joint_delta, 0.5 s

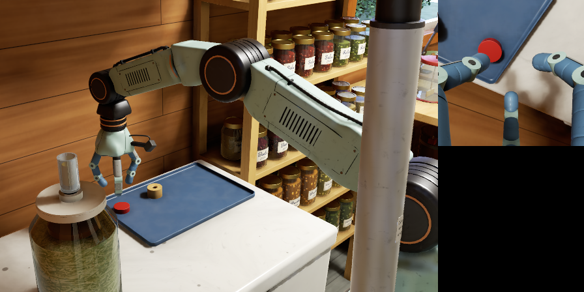R joints -9 57 51 -1 66 -82, 663 108 953, 1 0 -100, -3 100 0, 52, tips 0 -34 147, 30 17 146, -29 17 147. Torso joints 312. Base. Camera -279 697 1562, 64 -64 -42, -70 -72 3

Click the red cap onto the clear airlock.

R524607375503520489501t500500500i500500500m500500500 B500500500
